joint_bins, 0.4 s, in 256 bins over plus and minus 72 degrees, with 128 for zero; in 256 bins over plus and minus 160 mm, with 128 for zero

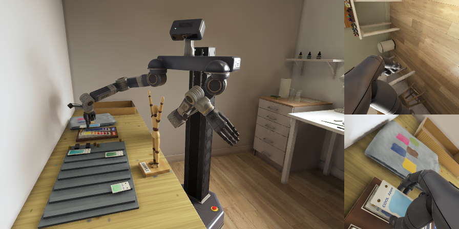R joints 77 78 -101 75 48 -97 123, 370 -596 61, -1 -3 -100, -52 -85 3, 51, tips 15 14 124, 24 80 125, 7 80 125, -10 41 62, -22 40 56. L joints -69 46 81 135 -95 -93 -35, 199 341 186, -70 29 -65, -58 -76 29, 96, tips 15 12 123, 21 -106 124, 4 -106 125, -13 -107 122, -28 -104 102. Torso joints 515. Base. Camera 1054 718 533, -74 -61 -27, -64 77 1

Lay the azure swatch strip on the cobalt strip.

128 128 128 128 128 128 128 97 128 128 128 128 128 128 128 128 128 128 128 128 128 128 128 128 128 128 128 128 128 128 255 128 128 128 128 128 128 128 128 128 128 128 128 128 128 128 128 128 128 128
